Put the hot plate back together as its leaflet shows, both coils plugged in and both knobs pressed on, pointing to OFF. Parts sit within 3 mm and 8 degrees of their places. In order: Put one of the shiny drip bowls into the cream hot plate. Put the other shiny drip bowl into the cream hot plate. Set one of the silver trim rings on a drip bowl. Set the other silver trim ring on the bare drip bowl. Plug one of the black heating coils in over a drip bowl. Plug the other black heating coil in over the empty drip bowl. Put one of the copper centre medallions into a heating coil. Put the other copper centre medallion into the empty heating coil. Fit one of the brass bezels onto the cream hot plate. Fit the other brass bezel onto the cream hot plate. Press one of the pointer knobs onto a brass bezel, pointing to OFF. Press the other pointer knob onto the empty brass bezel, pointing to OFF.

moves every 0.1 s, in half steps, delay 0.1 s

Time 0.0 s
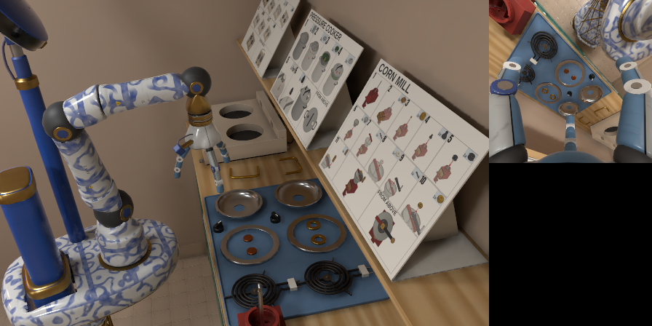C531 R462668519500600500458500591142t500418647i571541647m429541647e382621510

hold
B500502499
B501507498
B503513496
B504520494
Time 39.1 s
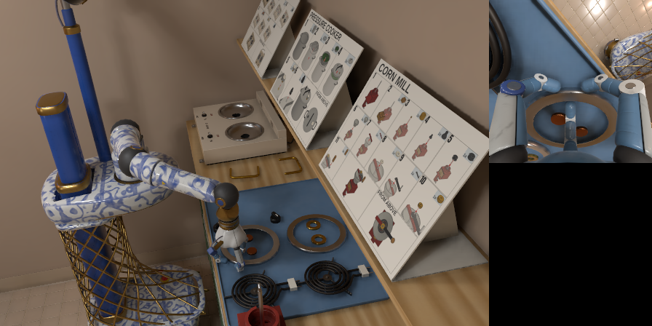C531 R470758530500600500457500590034t500476632i522513632m477513632e400685570

Rt500502501i496498501m504498501
Rt500503500i496498500m504498500
Rt500503500i496498500m504498500
Rt500503500i500501500m499500500
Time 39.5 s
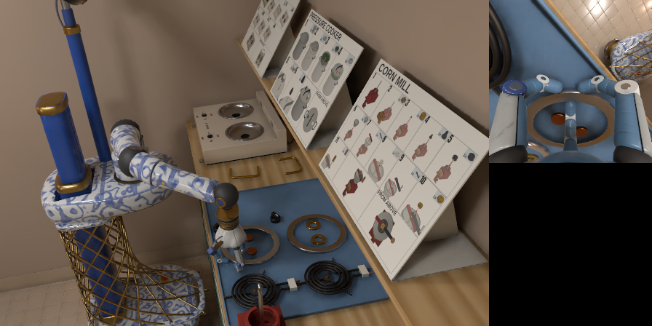C531 R470758530500600500457500590026t500478632i518510632m481511632e400685570

Rt500500499i498500499m502499499
Rt500502498i495498497m506496497
Rt500504497i491495495m510494495
hold
Ri493498497m509495496
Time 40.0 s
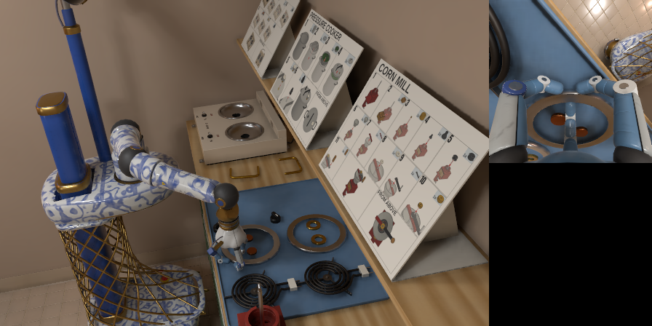C531 R470758530500600500457500590023t500480631i516507630m482510631e400686570

Rt500504499i493500498
Ri493501498
hold
R500502500
R500498500
R500490500i493502497m509494496
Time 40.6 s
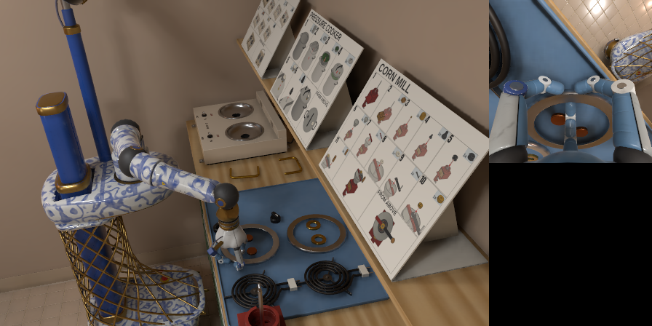C531 R470758530500600500457500590022t500481631i516506631m482511631e400686570

R500480500
R502466506m510493494
R505454518i493502497
R505446540e483468504
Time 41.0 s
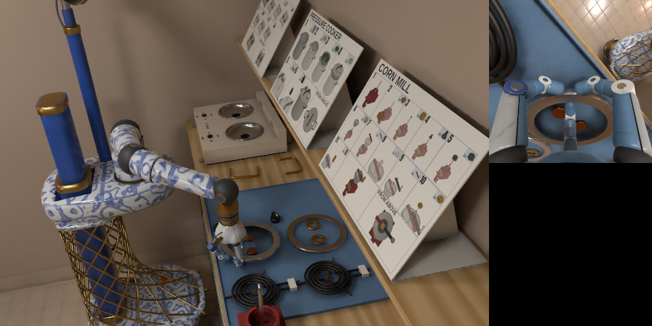C531 R470753531500600500457500590022t500481631i515507631m481511632e400683570

R504446570502504499500i493503497m510494494e473458504
R500452592502508499500e467450505
R497462606501510502500e468448510
R493472611501510502500e472452512
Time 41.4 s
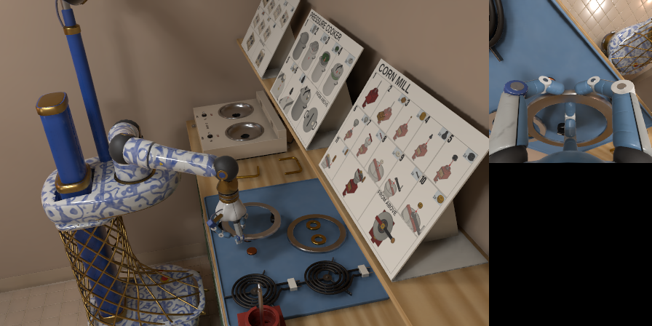C531 R471743546500600499460501592022t500481631i515507631m481510632e395675571

R490480613503512501500e475456512
R488484617503512501500e479458515
R487488616503512501500e485460517
R489490616503512501500e491464518
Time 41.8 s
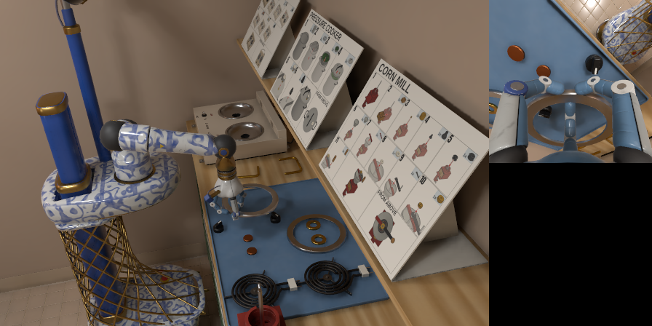C531 R469739569500600499468501595022t500481631i515507631m481510632e389665574

R487490616503514501500e499466520
R487492616503514501500e503466522
R485494617503512501500t500502499i493504498m510493494e510466525
R488494617503512501500e515466526
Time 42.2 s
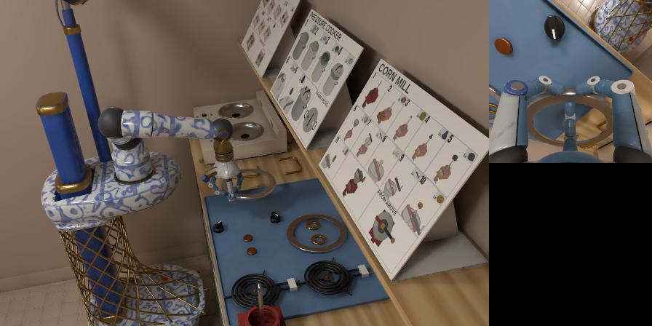C531 R466737596500600499478501598022t500481631i515507631m480510632e389655580

R488494617503512501500e519468528
R487494616503512501500e524468532
R486492618503512501500e528468534
R488490617503512501500e533470538
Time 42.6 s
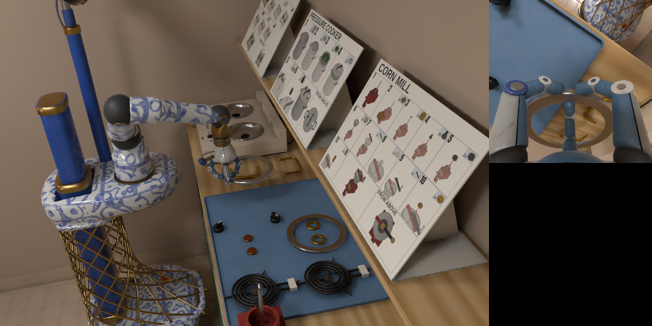C531 R464736617500600499485501599022t500481631i514508631m480510632e393649585

R489490616503512501500i494503498m511494493e538472542
R489490616503512501500e541472547
R488488617502512499500e542472551
R489488616502512499500e544476555
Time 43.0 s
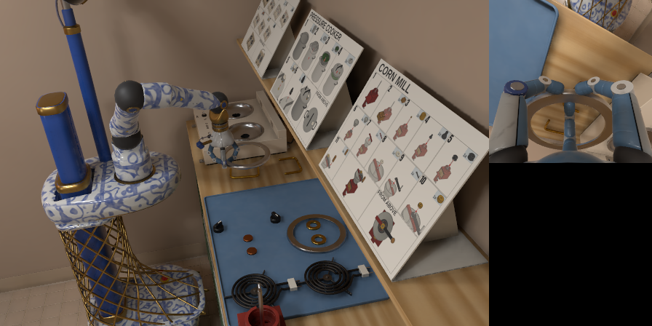C531 R461734644500600499495501600022t500481631i514508631m480510632e403641598

R489488616503512501500e545480559
R489490616503512501500e547482562
R489492616503512501500e546484568
R488494617503512501500e548488571
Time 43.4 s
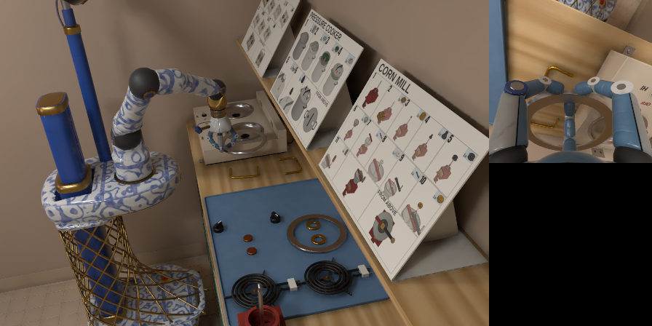C531 R459732665500600499503501600022t500481631i514508631m480510632e410637607

R488498614502512499500e547494572
R488500614502512499500
R487500616502512499500
R487500616503512501500
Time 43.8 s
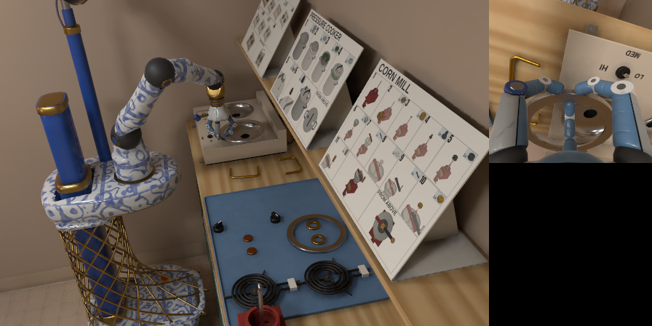C531 R457732689500600499512501599022t500481631i514508631m480510632e420636623

R487502616503512501500e543514582
R487502613500512500500e542520583
R487502613500512500500i495503497m512495493e536522585
R487500616502512499500e531524588
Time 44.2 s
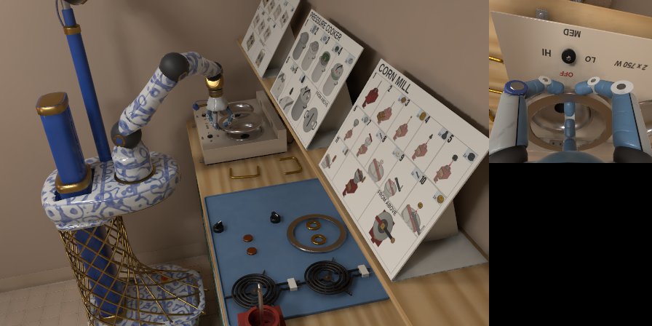C531 R455733713499600499520501598022t500481631i514508631m480510632e429638641

R488500614502512499500e524526588
R488500614502512499500e519530591
R488500614502512499500e514534592
R487500613502510499500e507536592
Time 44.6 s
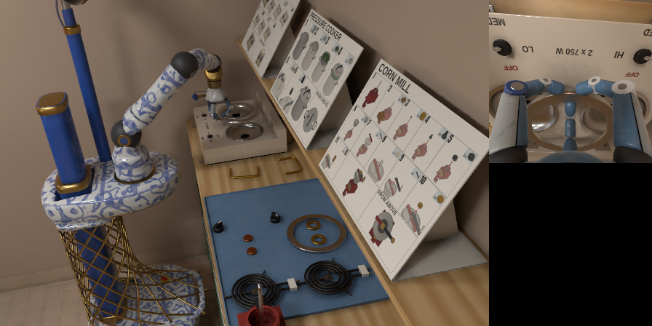C531 R452733737499600499529501596022t500481631i515508631m481511631e435644660

R488502607502506499500e502540588
R490502592502504499500e497538577
R493502568e495528557
R495500539e496516534
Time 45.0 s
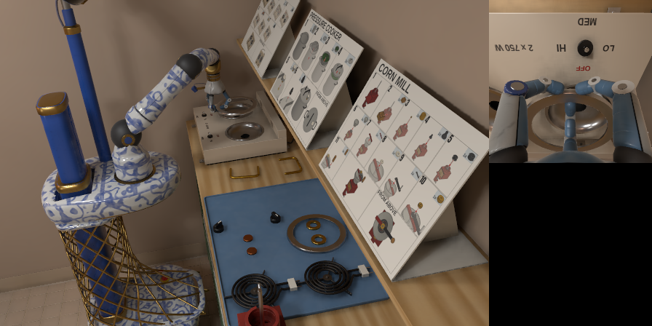C531 R450733758499600499534501594022t500481631i515508631m481511631e436652679

R497500517e498506511
R499500503
hold
R502498499502500499500
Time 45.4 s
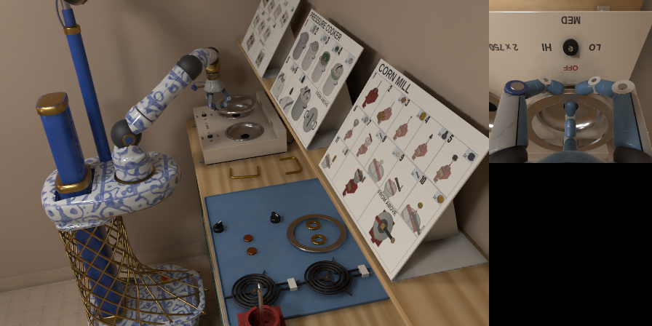C531 R450733762499600500534501594022t500481631i515508631m481511631e435655684

R500498500
hold
hold
R501508502499500506500
R501516504495500511500
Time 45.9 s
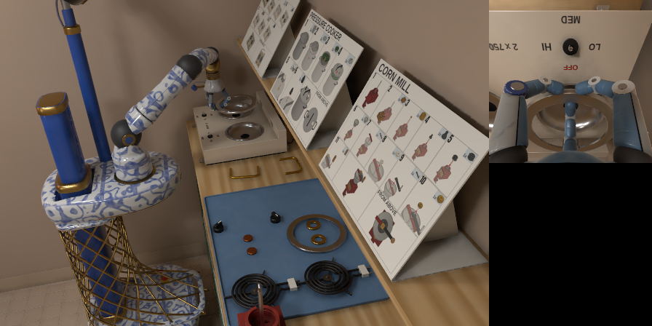C531 R450733762500600500534500594022t500481631i515508631m481511631e435655683

R501520504495500511500
R501516502
R502508499
R500504500
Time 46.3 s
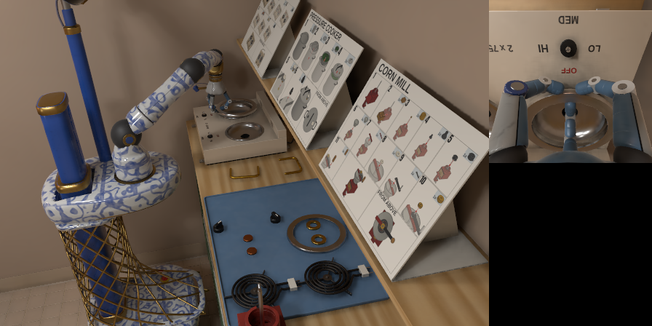C531 R450737762493600498534504594022t500481631i515508631m481511631e437659686

hold
hold
hold
R500502500501500502500
R500506500501500504500
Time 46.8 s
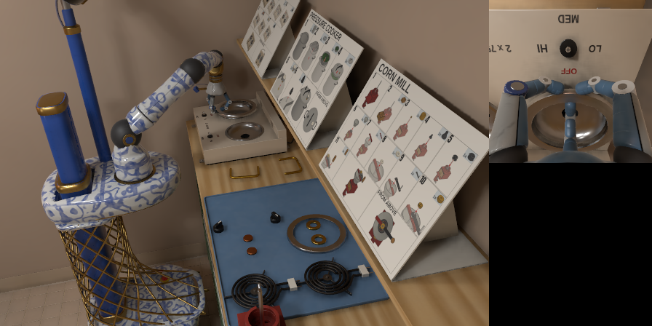C531 R450738762493600498533504594022t500481631i515508631m481511631e437659686

R497508499
R497510499
R497508499
R497508499t500501499i496501499m508495496
